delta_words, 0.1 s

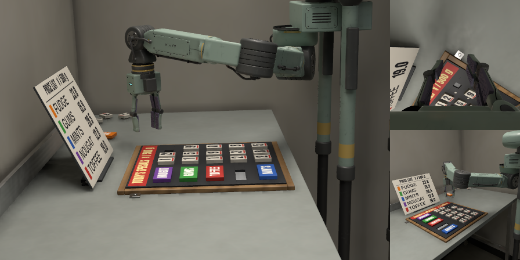R -155 412 1813, 0 100 -1, 84 0 54, 52. Base. Camera 485, -1 23 97, 100 4 0

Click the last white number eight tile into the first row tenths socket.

R left 24 away 59 ccw 13 B500500500
